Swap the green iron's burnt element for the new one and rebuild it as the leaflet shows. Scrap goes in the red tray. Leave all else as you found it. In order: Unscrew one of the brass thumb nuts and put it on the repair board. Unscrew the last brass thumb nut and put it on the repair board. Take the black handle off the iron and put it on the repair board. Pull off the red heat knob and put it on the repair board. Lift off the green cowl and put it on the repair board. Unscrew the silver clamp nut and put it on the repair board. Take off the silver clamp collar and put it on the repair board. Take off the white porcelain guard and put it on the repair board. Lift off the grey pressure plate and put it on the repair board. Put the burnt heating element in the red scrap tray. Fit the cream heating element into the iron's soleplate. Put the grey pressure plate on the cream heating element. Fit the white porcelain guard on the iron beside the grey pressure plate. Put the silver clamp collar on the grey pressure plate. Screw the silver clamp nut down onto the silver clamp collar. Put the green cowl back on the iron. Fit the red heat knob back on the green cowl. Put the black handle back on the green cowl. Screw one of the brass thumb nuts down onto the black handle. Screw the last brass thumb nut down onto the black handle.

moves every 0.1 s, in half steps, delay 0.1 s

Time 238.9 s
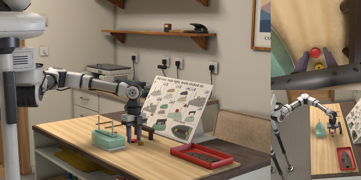C510 R498644717500600500579500561044e410570724

hold
R500500500500500500478
hold
hold
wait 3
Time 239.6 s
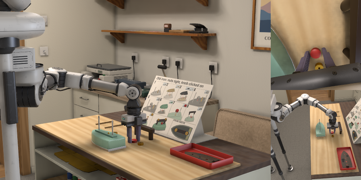C510 R498644717500600500579500561030e410570724

hold
R500500500500500500491
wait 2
R500482500
R498460499
R486434493
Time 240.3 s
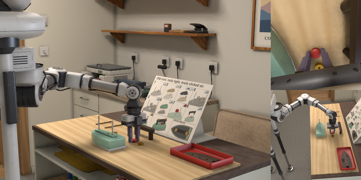C510 R498643717500600500579500561029e410569724

R469422485
R449428471e450466500
R433442463
R424458459
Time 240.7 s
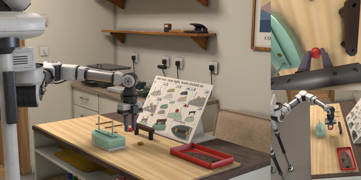C510 R492628714500600500579500561029e404562724

R423470456
R430486461
R440500467
R456512476
